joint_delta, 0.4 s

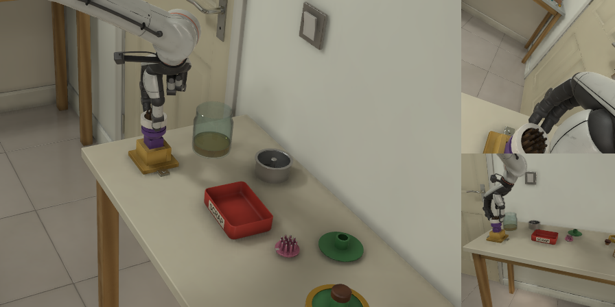R joints 11 26 92 23 70 -119, 657 20 930, 1 0 -100, 39 92 0, 54, tips 22 29 177, 34 104 178, 9 103 178, -14 60 79, -31 59 72. Torso joints 465. Camera -93 -1206 1751, 53 66 -54, 81 -58 9

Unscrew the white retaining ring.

R478651259252877129485t501514497i498492499m500493498r500500500l501499500
